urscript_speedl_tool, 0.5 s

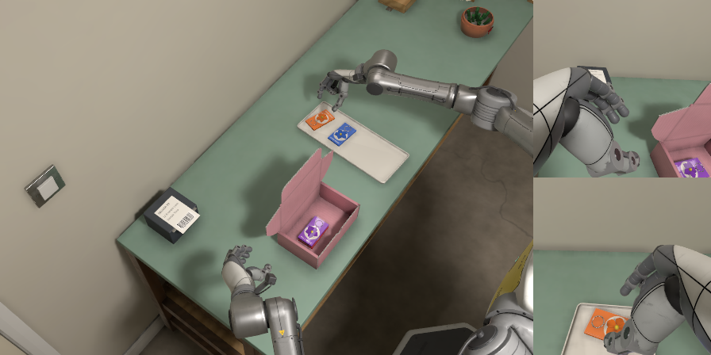R 164 1398 1226, -39 86 -33, -58 5 81, 36, tips 13 15 134, 16 86 136, 7 47 80, -11 43 71. L -57 1282 604, 45 67 59, 80 0 -60, 48, tips 13 -19 134, 25 -83 135, 6 -83 135, -11 -84 131. Base. Camera 1500, -2 83 55, 100 3 0

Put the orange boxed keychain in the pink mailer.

speedl(in_tool([-0.013, 0.015, 0.023, -0.01, -0.01, 0.01]), a=5) # right
rq_move(167) # right
set_thumb([0.000, 0.000, 0.000]) # right
set_index([0.000, 0.000, 0.000]) # right
set_middle([0.000, 0.000, 0.000]) # right
set_ring([0.000, 0.000, 0.000]) # right
speedl(in_tool([0.000, 0.001, -0.001, 0.00, 0.00, 0.00]), a=5) # left
rq_move(137) # left
set_thumb([0.000, 0.000, 0.000]) # left
set_index([0.000, 0.000, 0.000]) # left
set_middle([0.000, 0.000, 0.000]) # left
set_ring([0.000, 0.000, 0.000]) # left
set_base([0.000, 0.000, 0.000])
